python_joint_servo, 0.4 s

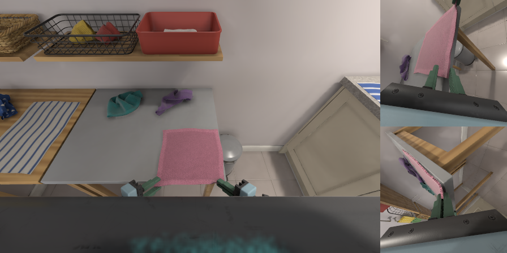R joints -17 27 -19 129 -146 27 86, 302 -114 18, 67 61 -42, -54 0 -84, 3. L joints -17 28 -17 129 -141 27 82, 301 124 15, 66 -62 -43, -55 -1 -84, 26. Torso joints 485. Base. Head 0 52. Camera 130 0 581, 62 0 -79, 0 -100 0
right.servo_j([-0.289, 0.474, -0.336, 2.259, -2.550, 0.477, 1.500])
right.gripper.move(0.003)
left.servo_j([-0.304, 0.488, -0.302, 2.250, -2.455, 0.471, 1.438])
left.gripper.move(0.026)
torso.move(0.485)
base.move(0.000, 0.000, 0.000)
head.move(0.000, 0.906)

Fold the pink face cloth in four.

right.servo_j([-0.290, 0.474, -0.337, 2.258, -2.550, 0.476, 1.500])
left.servo_j([-0.317, 0.491, -0.299, 2.269, -2.468, 0.476, 1.452])
left.gripper.move(0.018)
